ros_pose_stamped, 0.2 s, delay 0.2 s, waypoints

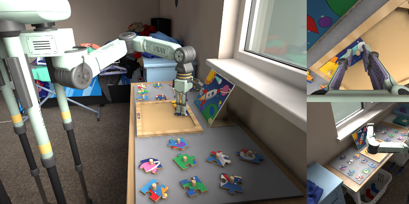R 685 -7 46, 0 0 -100, -63 -78 0, 26. Base. Camera 472 -826 452, 9 91 -41, 99 -11 -3
pose: {position: {x: 0.6845, y: -0.0072, z: 0.0458}, orientation: {x: -0.943, y: 0.333, z: 0.000, w: 0.001}}
gripper: {position: 0.0262}
base: {forward: 0.0000, left: 0.0000, turn_left: 0.000}

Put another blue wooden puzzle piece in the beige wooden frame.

pose: {position: {x: 0.6938, y: 0.0779, z: 0.0783}, orientation: {x: -0.943, y: 0.333, z: 0.000, w: 0.002}}
gripper: {position: 0.0256}
base: {forward: 0.0000, left: 0.0005, turn_left: 0.001}
